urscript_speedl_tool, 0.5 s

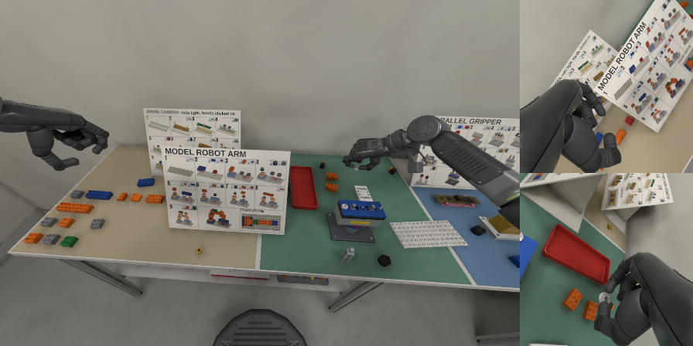R 336 446 471, 8 97 24, -94 0 33, 6, tips 17 31 107, 18 60 108, 6 44 68, -10 42 60, -21 40 54. L -362 256 296, 0 100 0, -51 0 -86, 15, tips 17 -26 107, 17 -68 108, 6 -43 74, -10 -40 66, -22 -39 59. Base. Head 0 45. Camera 1470, 0 71 71, 100 0 0

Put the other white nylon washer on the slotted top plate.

speedl(in_tool([0.000, 0.000, 0.000, 0.00, 0.00, 0.00]), a=5) # right
rq_move(250) # right
set_thumb([0.000, 0.000, 0.000]) # right
set_index([0.000, 0.000, 0.000]) # right
set_middle([0.000, 0.000, 0.000]) # right
set_ring([0.000, 0.000, 0.000]) # right
set_little([0.000, 0.000, 0.000]) # right
speedl(in_tool([0.000, 0.000, 0.000, 0.00, 0.00, 0.00]), a=5) # left
rq_move(214) # left
set_thumb([0.000, 0.000, 0.000]) # left
set_index([0.000, 0.000, 0.000]) # left
set_middle([0.000, 0.000, 0.000]) # left
set_ring([0.000, 0.000, 0.000]) # left
set_little([0.000, 0.000, 0.000]) # left
set_base([-0.005, 0.003, -0.089])
set_head([0.00, 0.00])
